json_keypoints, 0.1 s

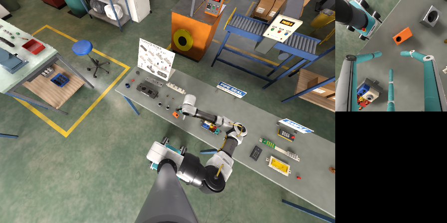R 412 47 77, 0 -1 -100, 98 18 0, 67, tips 0 -40 200, 34 20 200, -35 20 200. Base. Camera 33 20 1065, 32 17 -93, 46 -89 0
{"arm": {"points": [411.4, 48.1, 197.1, 369.0, 39.7, 77.1, 454.2, 55.1, 77.1], "thumb": [0.0, -39.6, 199.7], "index": [34.2, 19.8, 199.8], "middle": [-34.8, 19.9, 199.6]}, "base": [0.0, 0.0, 0.000]}

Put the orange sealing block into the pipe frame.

{"arm": {"points": [402.9, 111.9, 189.2, 360.6, 101.7, 69.2, 445.2, 121.9, 69.2], "thumb": [0.0, -39.2, 199.6], "index": [34.8, 20.1, 199.9], "middle": [-34.9, 20.1, 199.6]}}
